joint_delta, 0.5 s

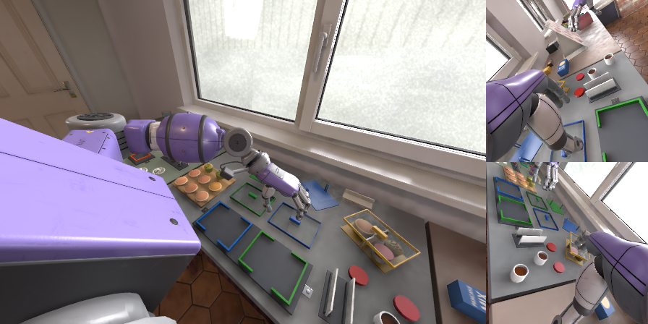R joints 37 70 -8 125 95 -61 -27, 414 -217 967, 8 15 -99, 49 85 17, 96, tips 15 -36 106, 21 129 107, 4 130 109, -13 131 104. L joints 67 87 -48 125 108 -43 -34, 406 224 967, 9 -15 -98, -49 86 -17, 63, tips 15 -8 124, 21 -86 126, 4 -86 125, -13 -87 122. Torso joints 421. Base. Head 52 34. Camera 145 69 1320, 51 65 -57, 78 -62 0

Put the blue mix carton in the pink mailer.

R497501503500502501498500t500500501i500500500m500499500r500500500 L501499500502497500503501t500500500i500500500m500499500r500500500 B499508498
